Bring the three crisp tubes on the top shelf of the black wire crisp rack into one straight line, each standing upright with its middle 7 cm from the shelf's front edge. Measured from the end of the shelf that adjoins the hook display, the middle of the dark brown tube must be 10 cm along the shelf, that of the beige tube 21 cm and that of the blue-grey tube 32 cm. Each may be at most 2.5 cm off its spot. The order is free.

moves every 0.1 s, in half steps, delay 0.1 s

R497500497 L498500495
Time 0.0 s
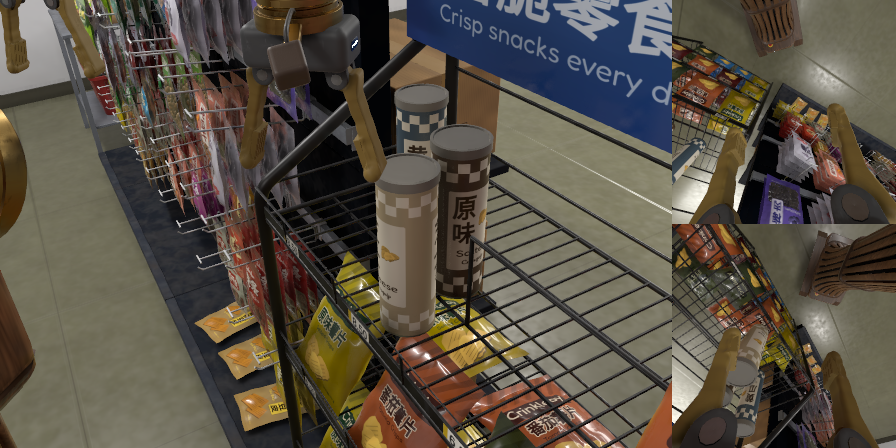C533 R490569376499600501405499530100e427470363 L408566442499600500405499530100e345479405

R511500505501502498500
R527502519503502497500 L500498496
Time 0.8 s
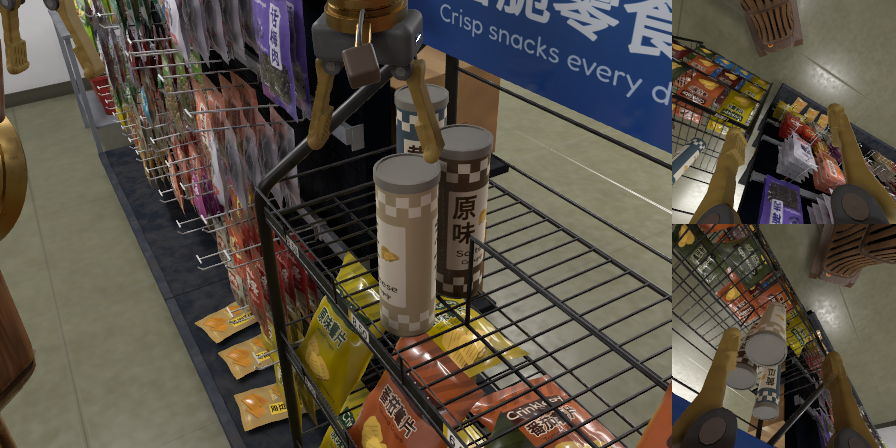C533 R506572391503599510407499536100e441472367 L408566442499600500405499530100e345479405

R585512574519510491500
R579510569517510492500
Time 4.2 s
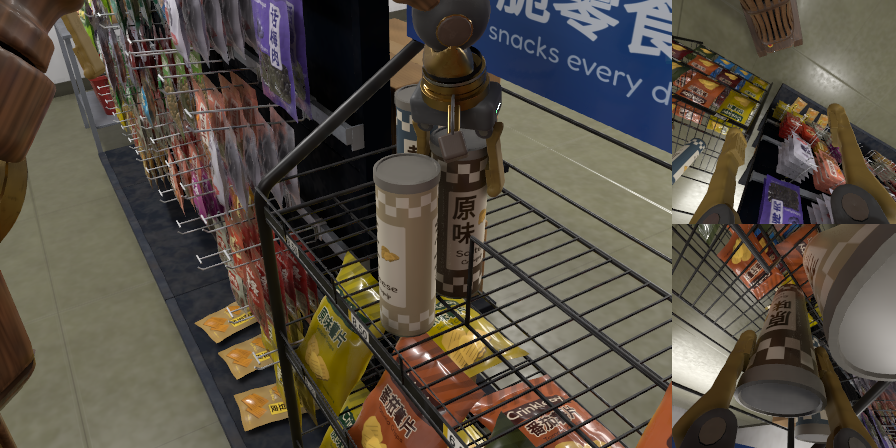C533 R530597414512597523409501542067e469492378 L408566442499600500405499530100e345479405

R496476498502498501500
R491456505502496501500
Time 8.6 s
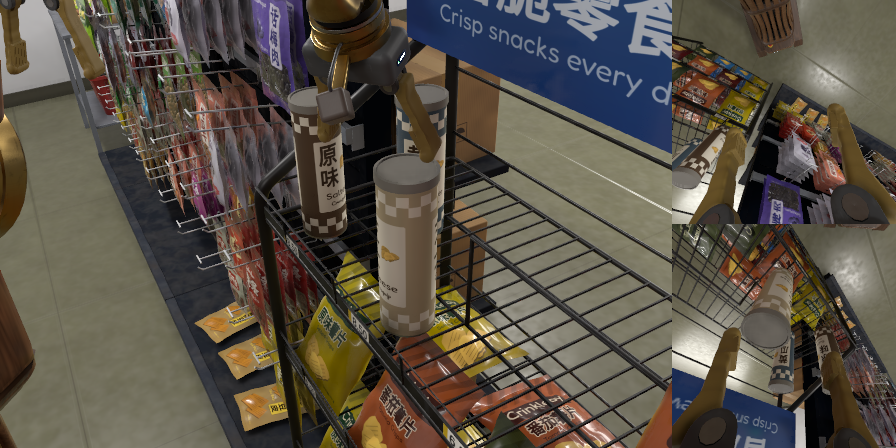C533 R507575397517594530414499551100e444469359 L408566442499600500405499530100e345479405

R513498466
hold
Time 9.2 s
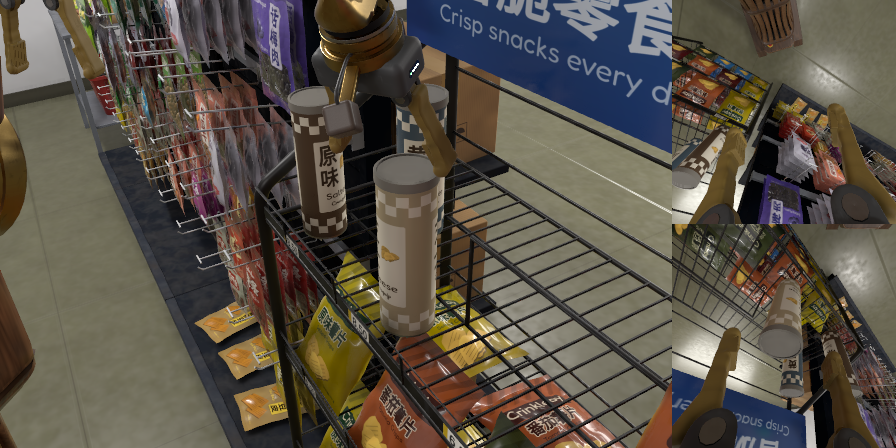C533 R509575391518594529415500553100e447468355 L408566442499600500405499530100e345478405

hold
hold
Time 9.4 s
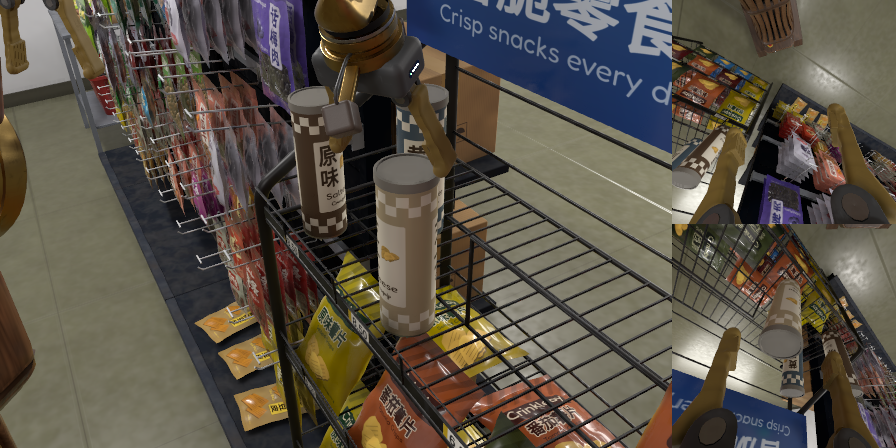C533 R509575391518594529416500554100e447468356 L408566442499600500405499530100e345478405

R505518502
R509542509
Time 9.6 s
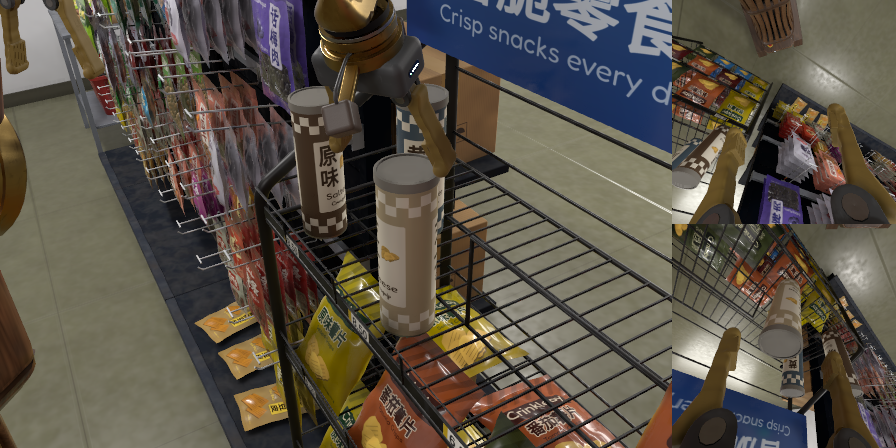C533 R509575392519594529416500554100e447468356 L408566442499600500405499530100e345478405

R515566516
R520578520
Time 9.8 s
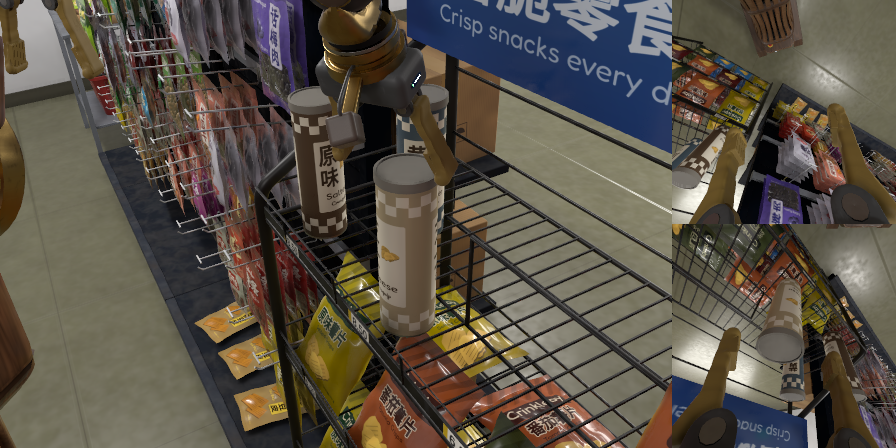C533 R510581393518594529416500554100e453470356 L408566442499600500405500530100e345478405

R518578519
R515568516e570556549
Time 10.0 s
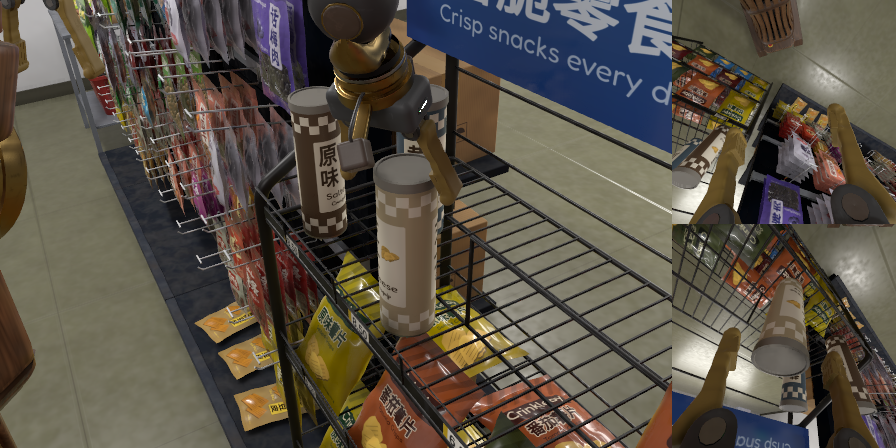C533 R512588396518594529416500554100e462473356 L408566442499600500405499530100e345478405

R511550509
R508534506501500498465
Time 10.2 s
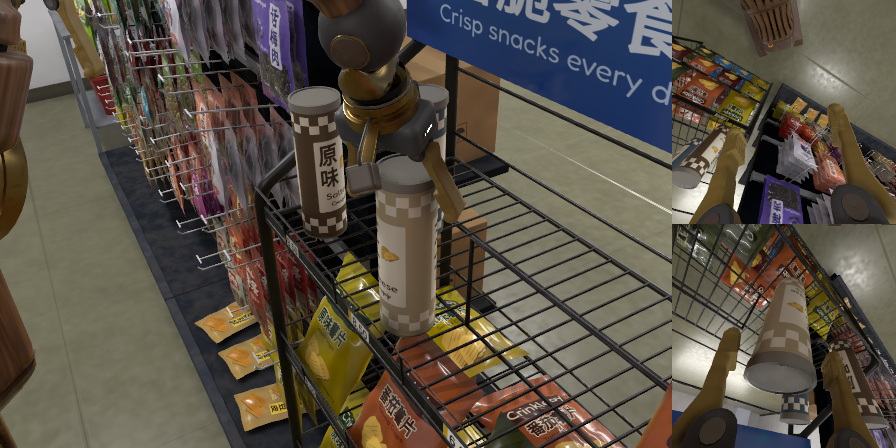C533 R513593397518594528416500554100e465475356 L408566442499600500405499530100e345478405

R506518501
R502510496
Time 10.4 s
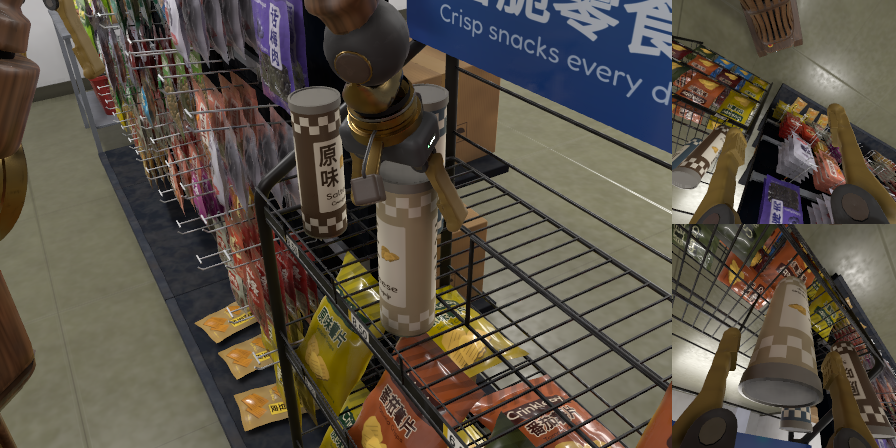C533 R514595398518594529416500554100e469477357 L408566442499600500405499530100e345479405

hold
hold
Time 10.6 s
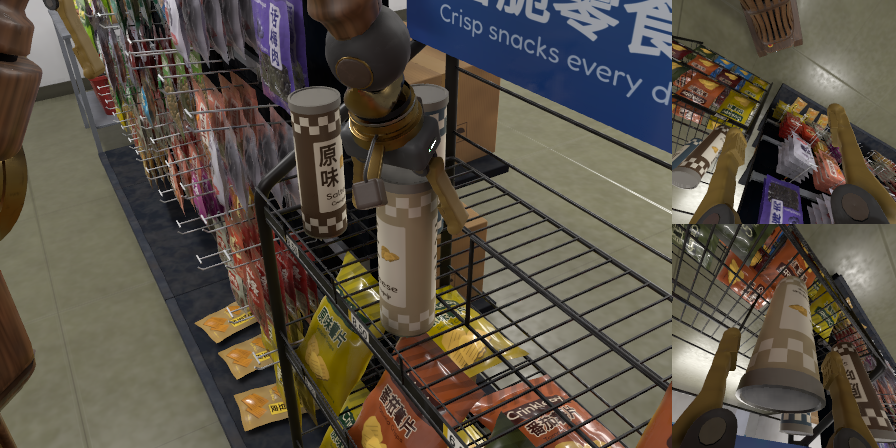C533 R514596398518594529416500554100e471478356 L408566442499600500405499530100e345478405

hold
hold
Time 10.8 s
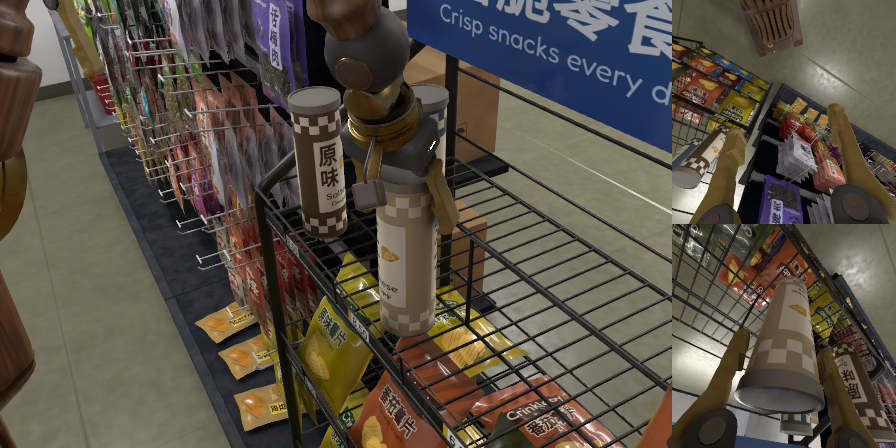C533 R514596398518594529416500554072e471478356 L408566442499600500405499530100e345479405

hold
hold
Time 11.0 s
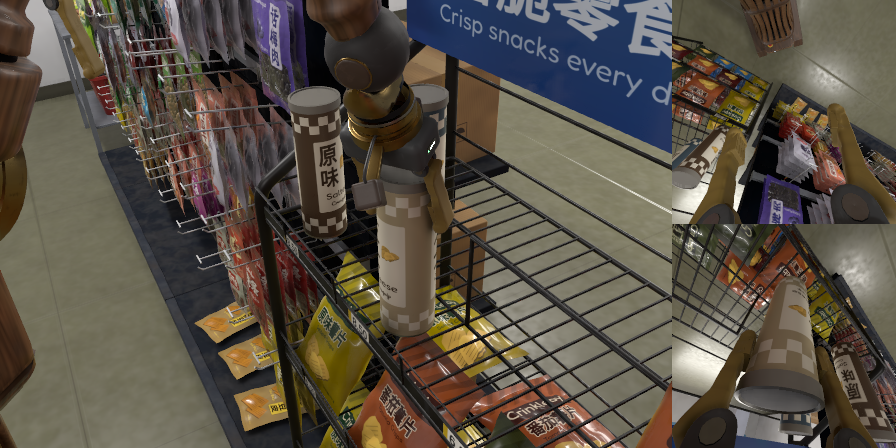C533 R514596398518594529416500554067e471478356 L408566442499600500405499530100e345479405

hold
R501476498
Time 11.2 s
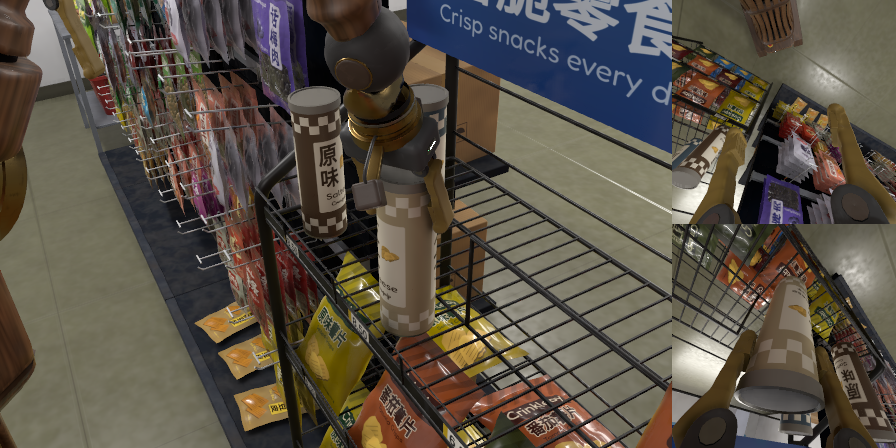C533 R514596398518594529416500554067e471478356 L408566442499600500405499530100e345479405

R498458505500498500500
R488452532501496498500
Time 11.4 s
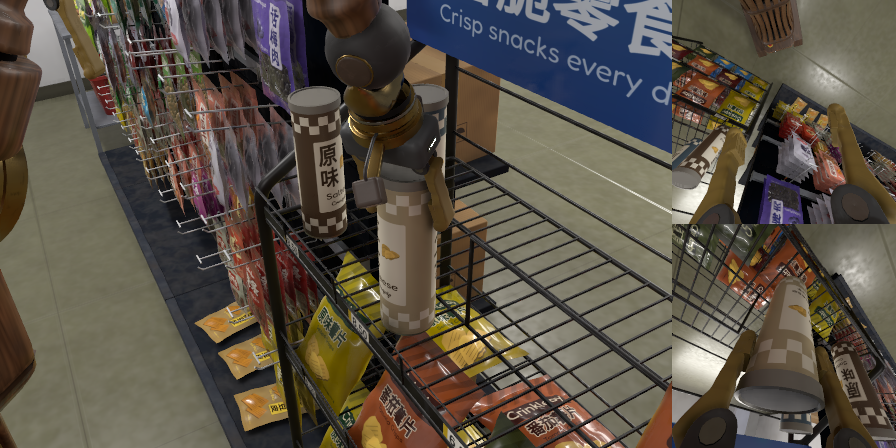C533 R514593399518594529415500553067e467477358 L408566442499600500405499530100e345479405

R475464559501492498500
R464480585500490500500
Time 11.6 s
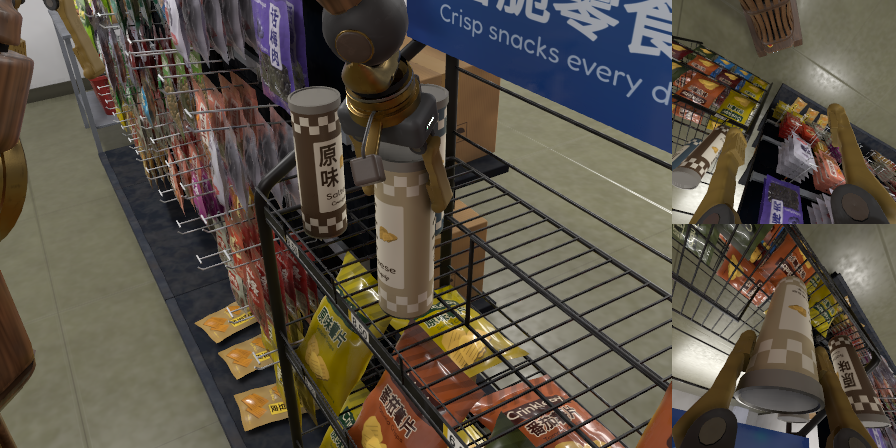C533 R512590404518594529414500552067e461476362 L408566442499600500405499530100e345479405

R454492598500488500500e427546612
R447498597500488500500e431550605
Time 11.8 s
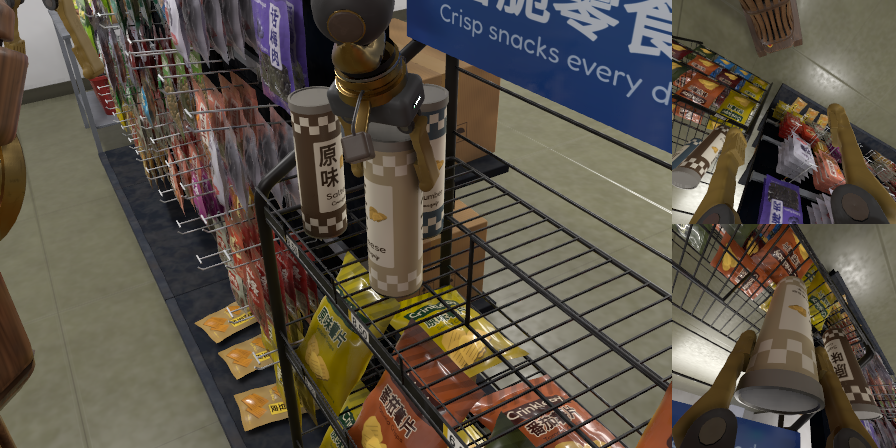C533 R510589410517594530413500549067e458476365 L408566442499600500405499530100e345479405

R446500585502488501500e442552590
R459512562502490501500e466552575
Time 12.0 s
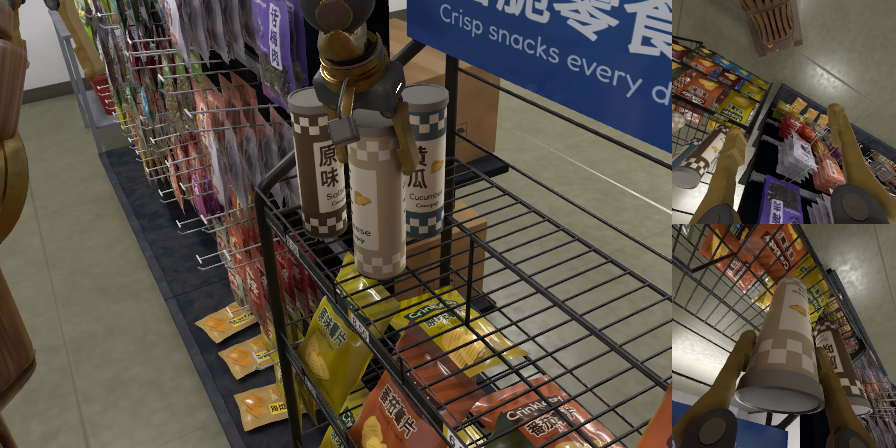C533 R504589421516594530411500545067e450480375 L408566442499600500405499530100e345479405

R473526540e492552562
R486534520
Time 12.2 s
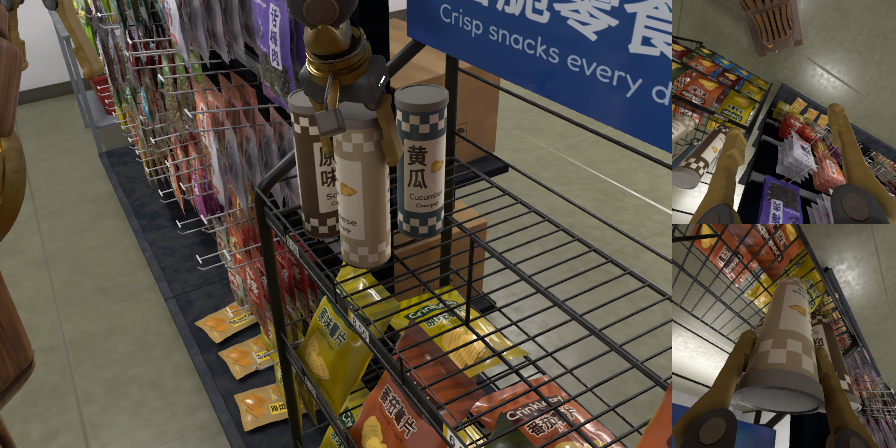C533 R501590425515594530410500543067e448481377 L408566442499600500405499530100e345479405

R496532505
R499522497
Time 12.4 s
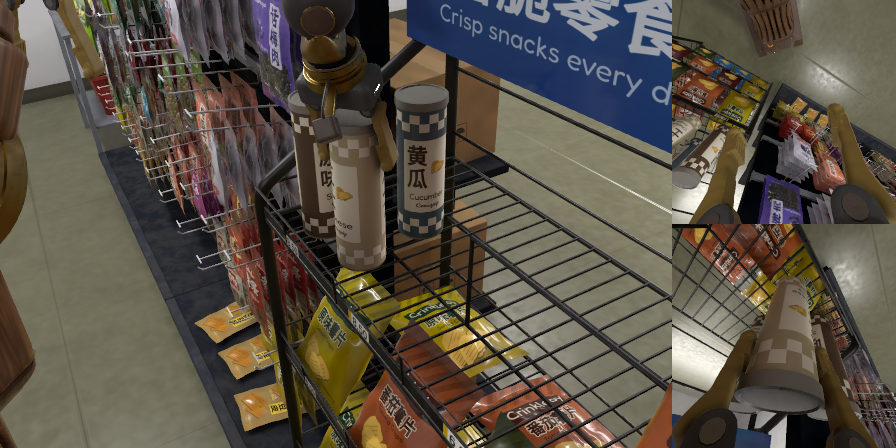C533 R500594427514594530410500543067e449483379 L408566442499600500405499530100e345479405

R501512494501500498500
R501504494
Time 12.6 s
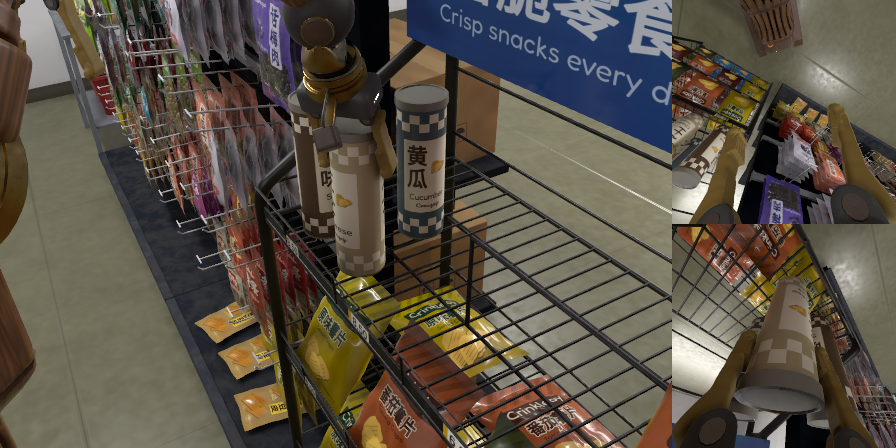C533 R500596427514594531410500543067e452483379 L408566442499600500405499530100e345479405

hold
hold
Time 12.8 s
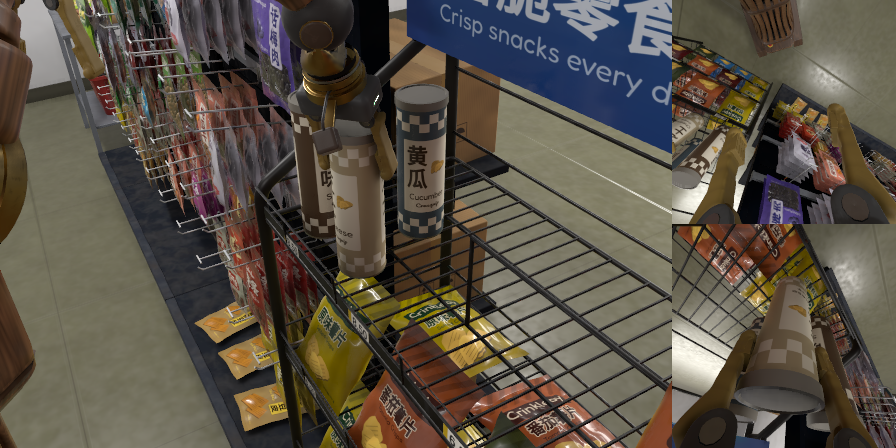C533 R500596427515594531410500543067e452484379 L408566442499600500405499530100e345479405

R501500494502500501533
hold
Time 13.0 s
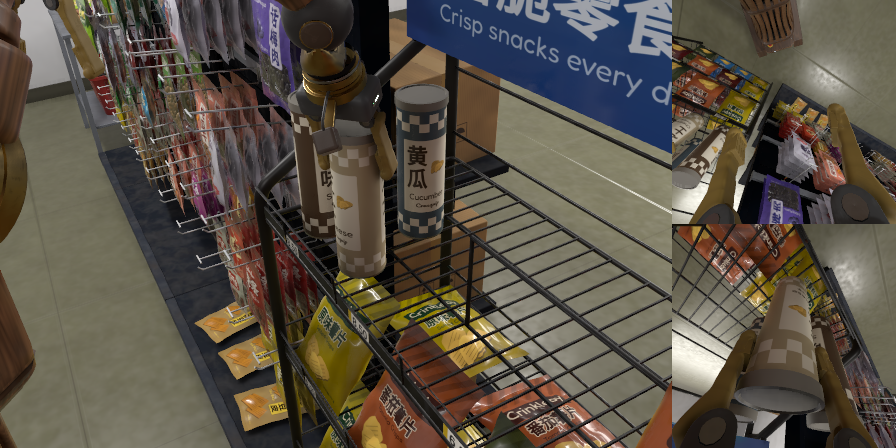C533 R500596427515594531410500543067e452484379 L408566442499600500405499530100e345479405

hold
hold
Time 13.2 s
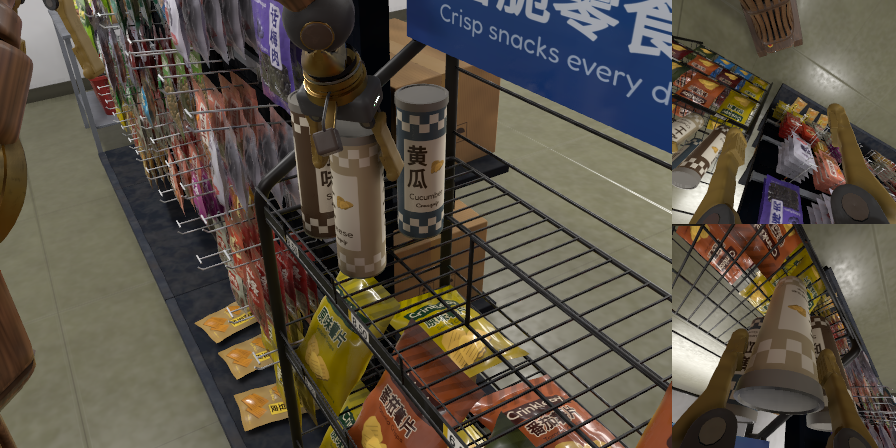C533 R500596427514594531409500542100e453484378 L408566442499600500405499530100e345479405

hold
hold
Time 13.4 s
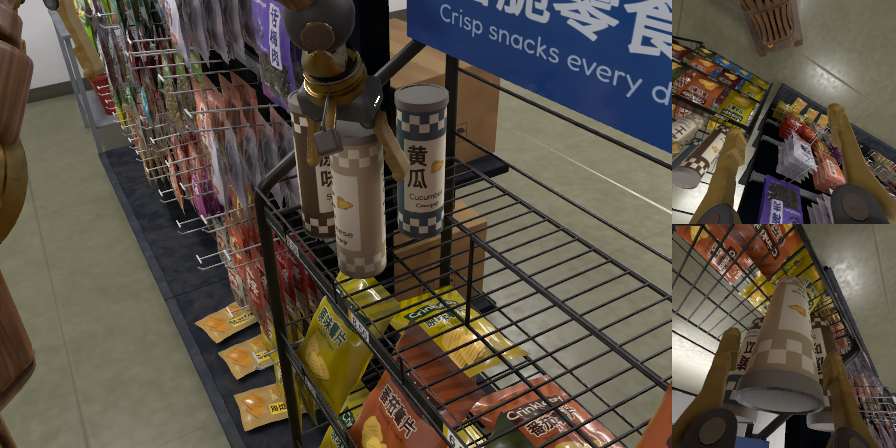C533 R500596427514594531409500542100e453484378 L408566442499600500405499530100e345479405

R501494494
R503474499
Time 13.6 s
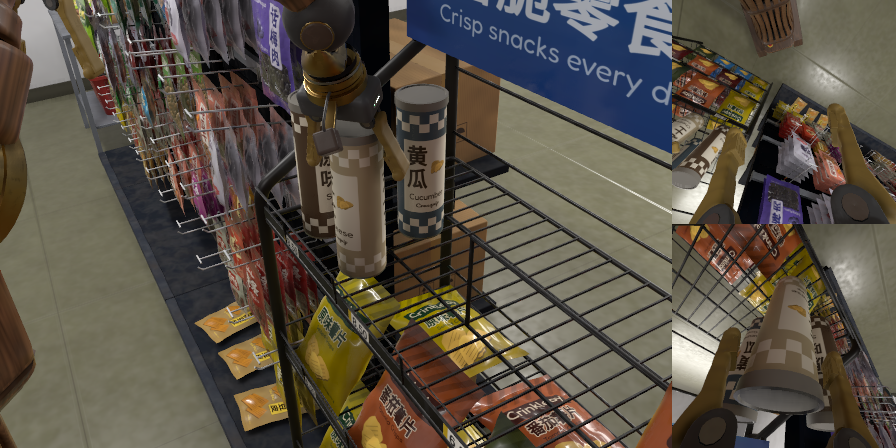C533 R500596427514594531409500542100e453484378 L408566442499600500405499530100e345479405

R505446504
R507414510
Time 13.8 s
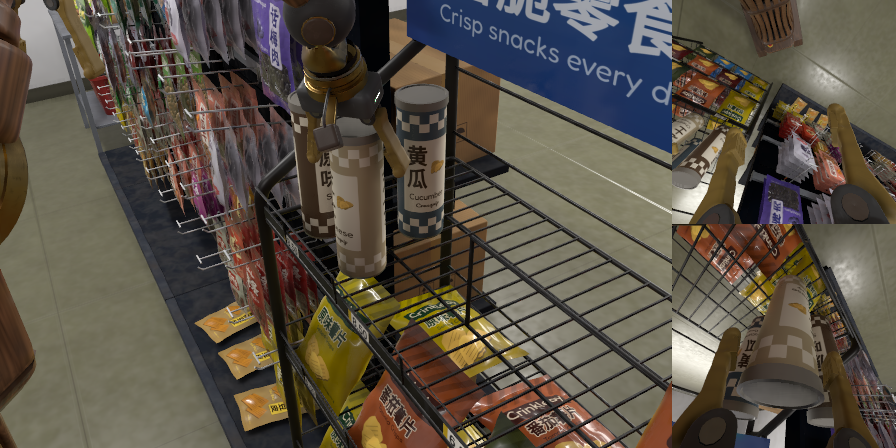C533 R501593428514594531410499543100e450482378 L408566442499600500405499530100e345479405

R511394514e431512530
R527402523
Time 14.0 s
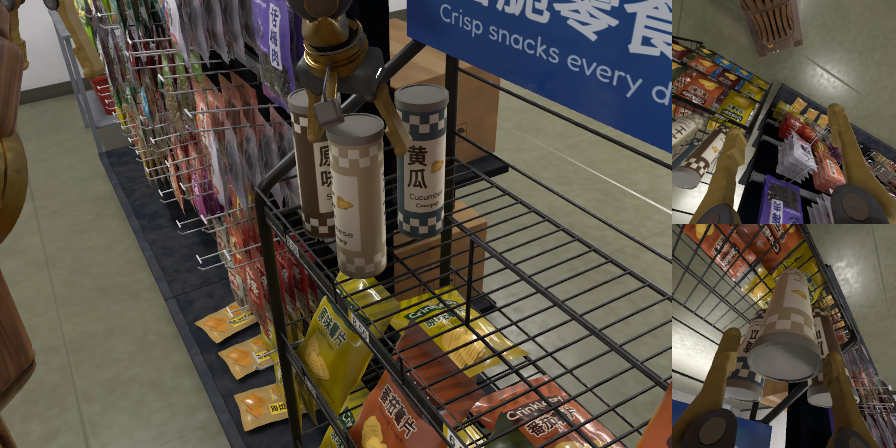C533 R501586429514594531409500542100e447482378 L408566442499600500405499530100e345479405

R547424532
R567458541
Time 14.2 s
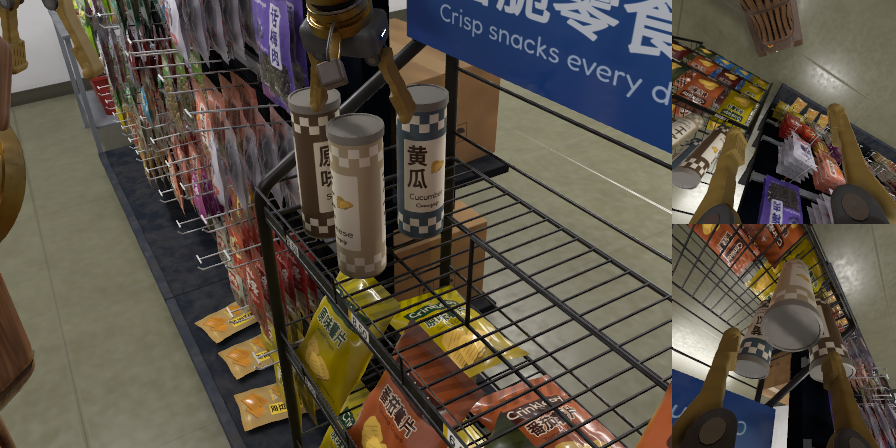C533 R505576432514594531410500543100e441481379 L407566442499600500405499530100e345479405

R581484545
R574498540
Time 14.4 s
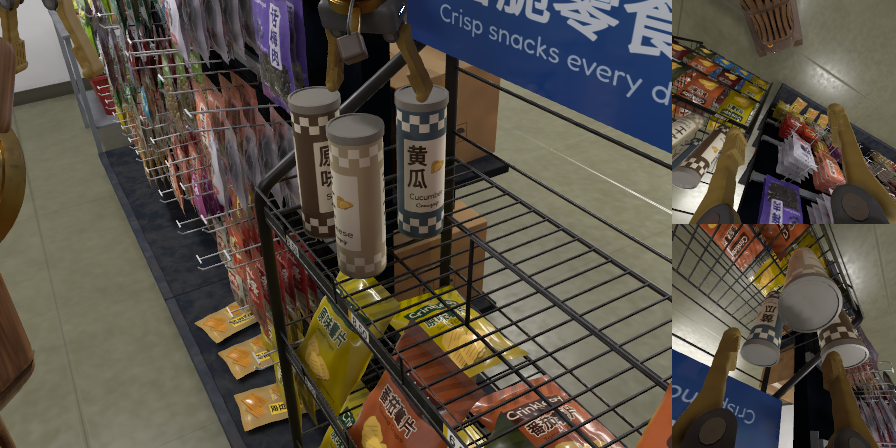C533 R510574435514594531409500542100e442482380 L408566442499600500405499530100e345479405

R559500529
R533500515
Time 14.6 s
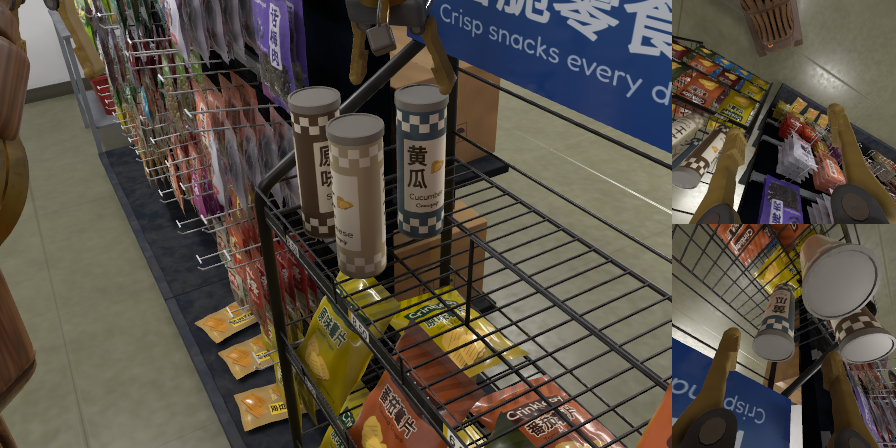C533 R517575439514594531409500542100e448486383 L408566442499600500405499530100e345479405

R514498504
hold
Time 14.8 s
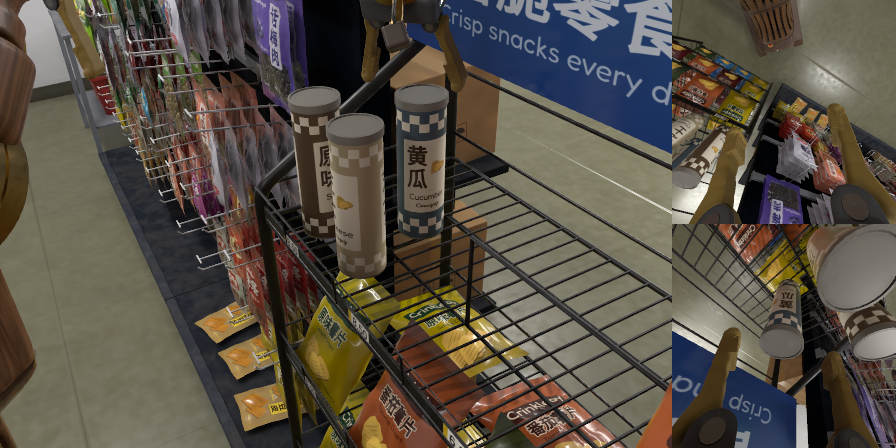C533 R520575441514594531409500543100e451489384 L408566442499600500405499530100e345479405

R500496496501500498500
hold
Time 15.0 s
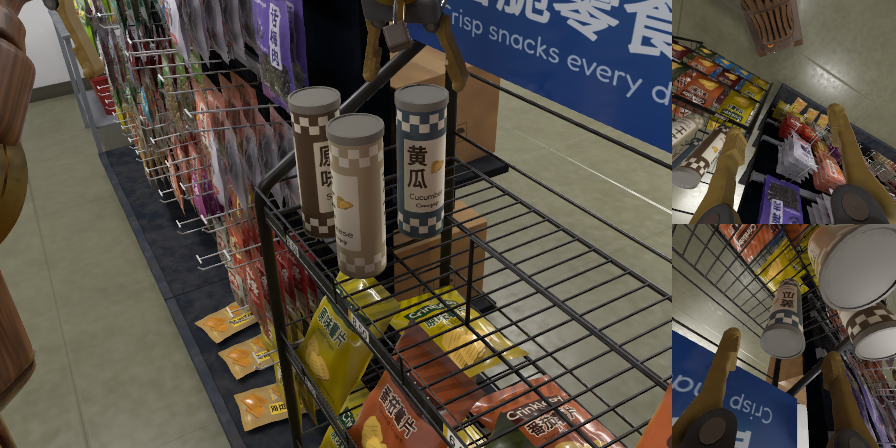C533 R520575441514594531410500543100e451489384 L408566442499600500405499530100e345479405

R499500497
R503518503
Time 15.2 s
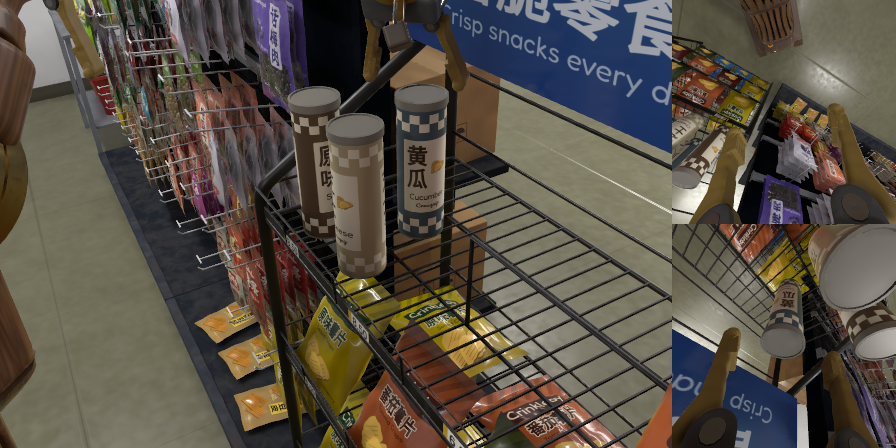C533 R520575441515594531409500542100e451489384 L408566442499600500405499530100e345479405

R506542511
R510566518
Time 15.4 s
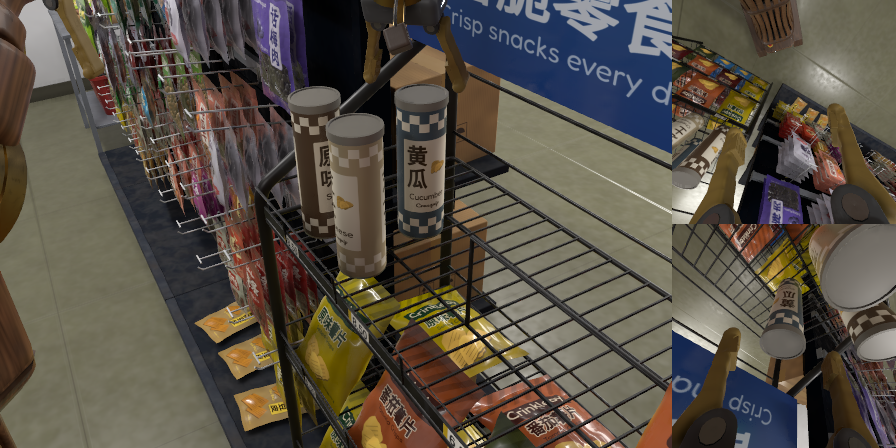C533 R520576442515594531409500542100e452489385 L408566442499600500405499530100e345479405

R512580523e535588553
R510578522
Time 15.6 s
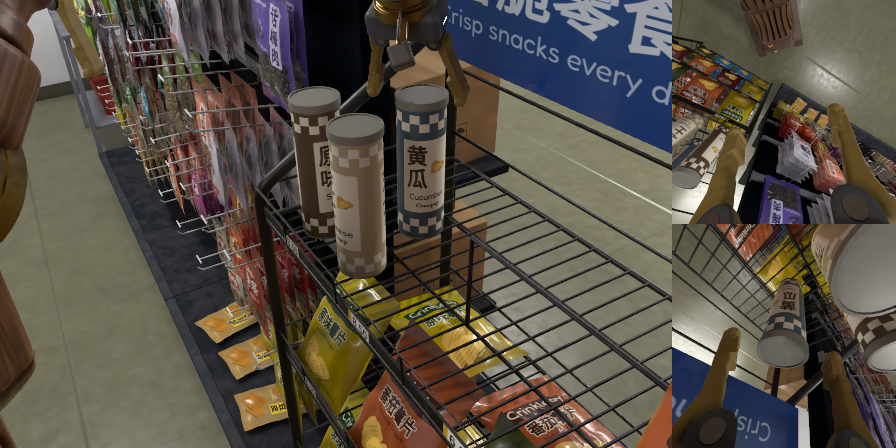C533 R521583444514594531409500542100e454492386 L408566442499600500405499530100e345479405

R509568519
R505550513
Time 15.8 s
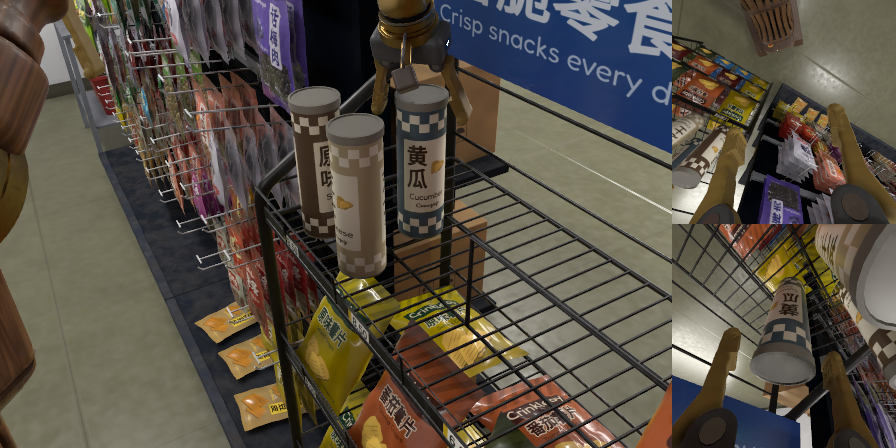C533 R522590446514594530409500542100e456497390 L408566442499600500405499530100e345478405

R506534507503502499465
R502518501
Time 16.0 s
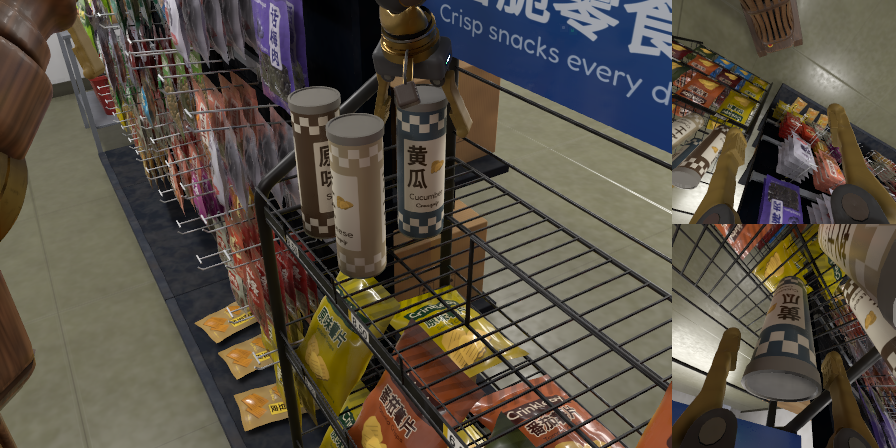C533 R523594448514594531409500542100e458501391 L408566442499600500405499530100e345478405

R501508498
hold
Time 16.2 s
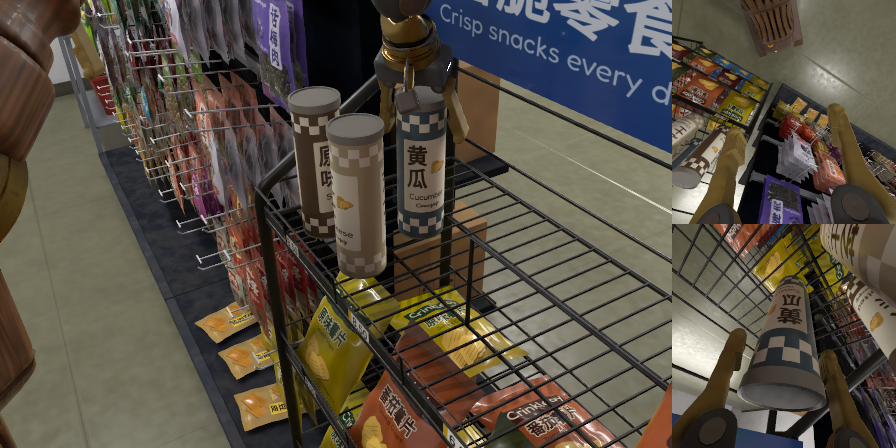C533 R523596449515594531410500543070e459503392 L408566442499600500405499530100e345478405

hold
hold
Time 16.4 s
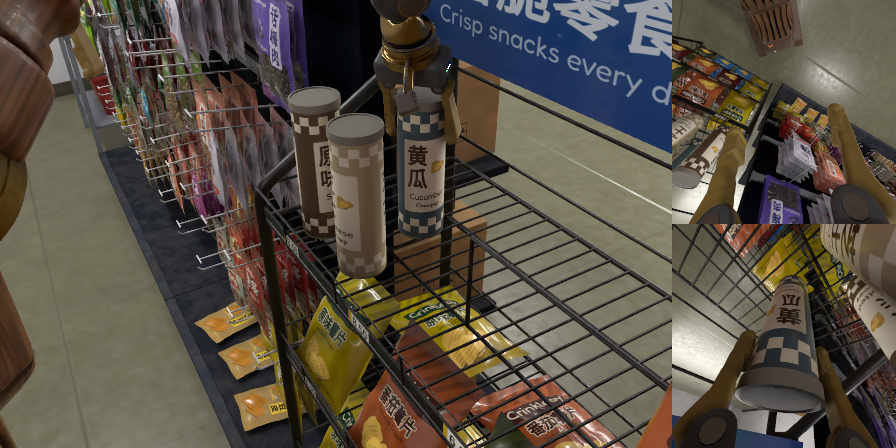C533 R523596449515594531410500543067e459503392 L408566442499600500405499530100e345478405

hold
hold
hold
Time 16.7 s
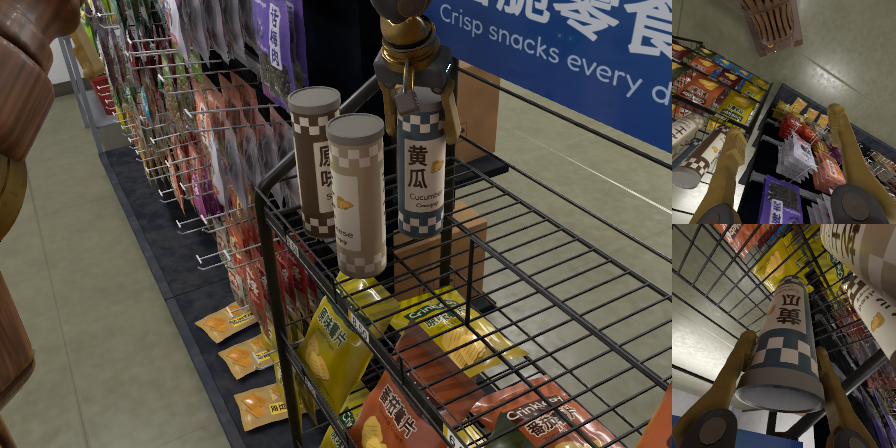C533 R523596449515594531410500543067e459503392 L408566442499600500405499530100e345478405

R500478491
R500460485
R506452463
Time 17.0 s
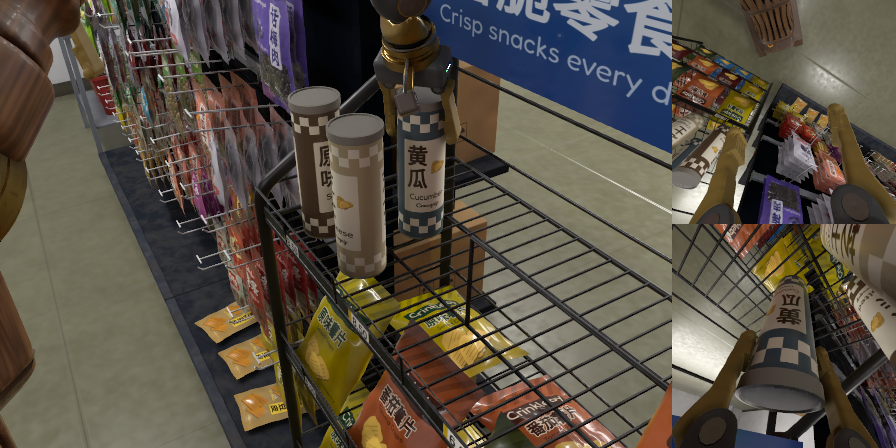C533 R523596448515594531410500543067e459502392 L408566442499600500405499530100e345478405

R510462434
R514478405e516486483
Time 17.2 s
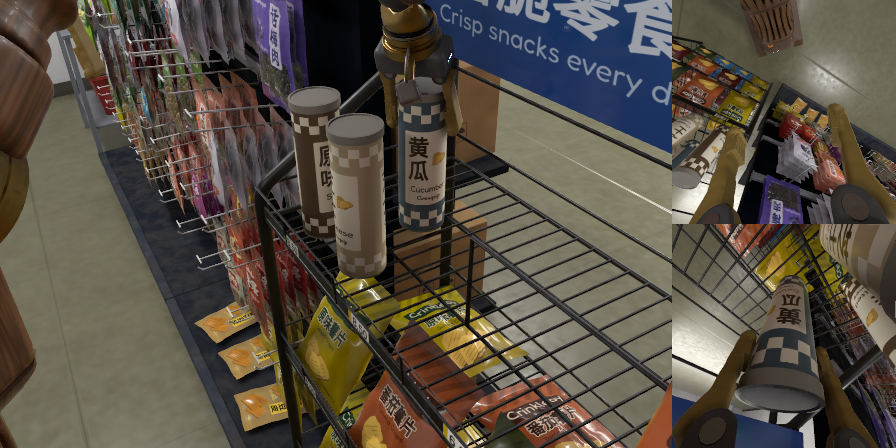C533 R523592447515594531410500543067e458499390 L408566442499600500405499530100e345478405

R513488389500500500500
R505494382
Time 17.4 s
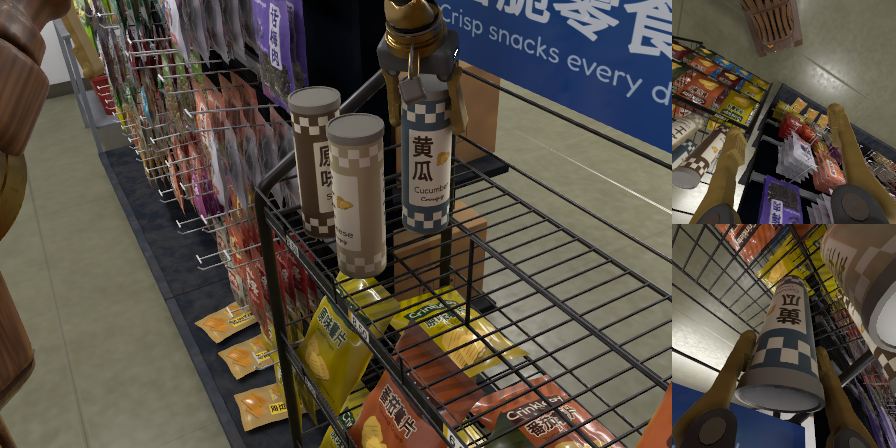C533 R524589440515594531410500543067e459495386 L408566442499600500405499530100e345478405

R493494380
R475496381
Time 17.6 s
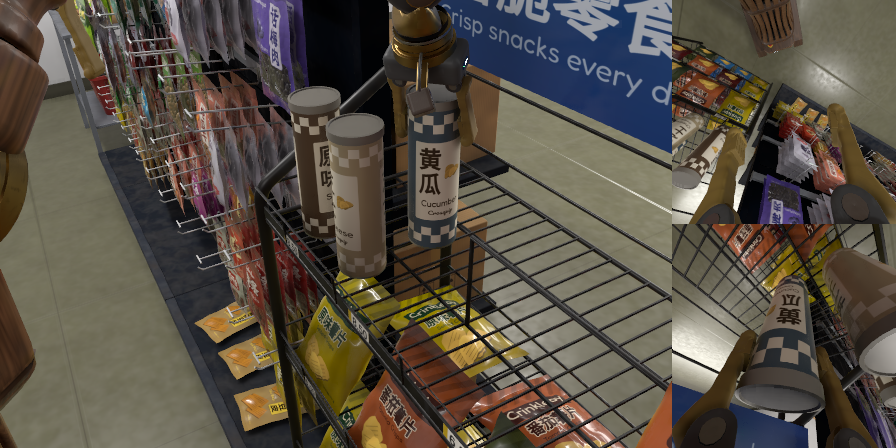C533 R525589427515594531410500543067e462487378 L408566442499600500405499530100e345478405

R461496388e505470460
R450498401e497476468
